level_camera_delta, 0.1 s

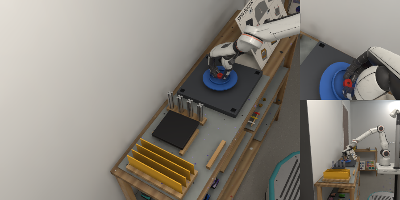R 168 1072 1081, -1 100 -2, -70 1 72, 17, tips 20 47 176, 34 84 178, 9 87 178, -15 61 80, -31 60 72. Base. Camera 1159, -11 74 67, 99 15 0

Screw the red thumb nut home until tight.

R499501495500516499485t507517495i497491497m500489496r500501500l501500500 B500500500
